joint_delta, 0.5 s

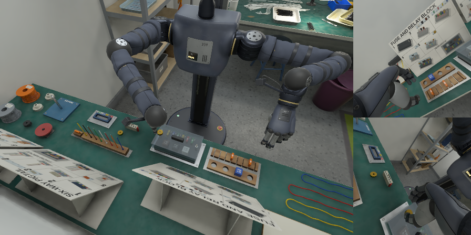R joints 102 6 -113 66 -55 109 23, 504 -71 124, 1 1 -100, -85 -53 -1, 36, tips 14 21 124, 24 72 125, 7 73 125, -10 41 65, -21 39 60. L joints 78 89 -63 126 76 -73 39, 451 368 211, 0 0 -100, -100 0 0, 34, tips 15 -22 124, 24 -71 126, 6 -71 125, -10 -41 66, -21 -39 59. Torso joints 631. Base. Camera 905 204 796, -57 -24 -79, -37 93 -2

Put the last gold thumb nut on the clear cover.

R488577504510557447638501t500499500i500500500m500500500r500500500l501500500 L500500500500500500500501t500500500i500500500m500500500r500500499l500500499 B500500500
